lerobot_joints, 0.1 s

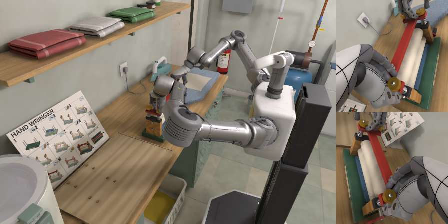R joints 105 78 -88 133 85 -50 44, 555 -144 1056, 0 0 -100, 76 65 0, 33, tips 15 26 134, 26 75 135, 6 75 136, -11 43 71. L joints 103 71 -85 127 91 -48 33, 574 107 1056, 0 0 -100, -65 76 0, 33, tips 15 -26 134, 26 -75 136, 7 -75 135, -11 -44 71. Torso joints 625. Base. Camera 164 1111 1747, 28 -79 -54, -93 -35 3
{"right_j1.pos": 104.5, "right_j2.pos": 77.8, "right_j3.pos": -87.8, "right_j4.pos": 133.3, "right_j5.pos": 84.9, "right_j6.pos": -49.9, "right_j7.pos": 44.0, "right_grip.pos": 32, "right_thumb_x.pos": 14.5, "right_thumb_y.pos": 26.1, "right_thumb_z.pos": 134.5, "right_index_x.pos": 25.8, "right_index_y.pos": 75.0, "right_index_z.pos": 135.3, "right_middle_x.pos": 6.4, "right_middle_y.pos": 75.4, "right_middle_z.pos": 135.6, "right_ring_x.pos": -10.7, "right_ring_y.pos": 43.2, "right_ring_z.pos": 71.4, "left_j1.pos": 102.8, "left_j2.pos": 71.5, "left_j3.pos": -84.9, "left_j4.pos": 127.0, "left_j5.pos": 90.5, "left_j6.pos": -48.4, "left_j7.pos": 33.4, "left_grip.pos": 31, "left_thumb_x.pos": 14.6, "left_thumb_y.pos": -26.2, "left_thumb_z.pos": 134.0, "left_index_x.pos": 25.9, "left_index_y.pos": -75.1, "left_index_z.pos": 135.7, "left_middle_x.pos": 6.8, "left_middle_y.pos": -74.9, "left_middle_z.pos": 135.3, "left_ring_x.pos": -10.7, "left_ring_y.pos": -43.5, "left_ring_z.pos": 71.0, "t1.pos": 624.7, "forward.pos": 0.0, "left.pos": 0.0, "turn_left.pos": 0.0}

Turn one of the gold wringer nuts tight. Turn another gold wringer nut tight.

{"right_j1.pos": 104.5, "right_j2.pos": 77.8, "right_j3.pos": -87.8, "right_j4.pos": 133.3, "right_j5.pos": 84.9, "right_j6.pos": -49.9, "right_j7.pos": 44.0, "right_grip.pos": 22, "right_thumb_x.pos": 15.5, "right_thumb_y.pos": 32.1, "right_thumb_z.pos": 134.5, "right_index_x.pos": 25.8, "right_index_y.pos": 70.0, "right_index_z.pos": 135.3, "right_middle_x.pos": 6.4, "right_middle_y.pos": 69.4, "right_middle_z.pos": 135.6, "right_ring_x.pos": -10.6, "right_ring_y.pos": 43.2, "right_ring_z.pos": 71.5, "left_j1.pos": 102.9, "left_j2.pos": 71.4, "left_j3.pos": -84.9, "left_j4.pos": 127.1, "left_j5.pos": 90.4, "left_j6.pos": -48.5, "left_j7.pos": 33.7, "left_grip.pos": 23, "left_thumb_x.pos": 15.6, "left_thumb_y.pos": -30.2, "left_thumb_z.pos": 134.0, "left_index_x.pos": 25.9, "left_index_y.pos": -69.1, "left_index_z.pos": 135.7, "left_middle_x.pos": 6.8, "left_middle_y.pos": -69.9, "left_middle_z.pos": 135.3, "left_ring_x.pos": -10.3, "left_ring_y.pos": -43.2, "left_ring_z.pos": 71.0, "t1.pos": 624.7, "forward.pos": 0.0, "left.pos": -0.2, "turn_left.pos": 0.0}
